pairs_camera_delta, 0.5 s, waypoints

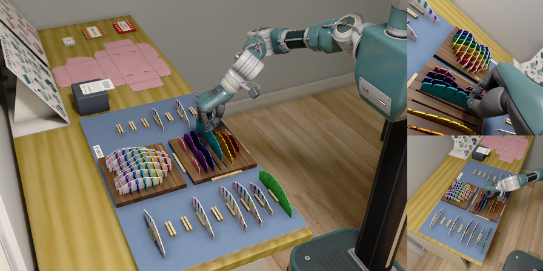R 14 -22 1432, -9 80 60, -94 12 -31, 0, tips 15 40 124, 17 52 126, 7 45 63, -10 43 56, -22 42 51. Camera 947, -1 -81 -59

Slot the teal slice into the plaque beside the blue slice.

position x=+0 y=+15 z=+11 rotation rx=-0.1 ry=+0.0 rz=+0.0 thumb thumb_x=+1 thumb_y=+8 thumb_z=-3 index index_x=+2 index_y=-9 index_z=-3 middle middle_x=+0 middle_y=-1 middle_z=+1 ring ring_x=+0 ring_y=+0 ring_z=+0 little little_x=+0 little_y=+0 little_z=+0
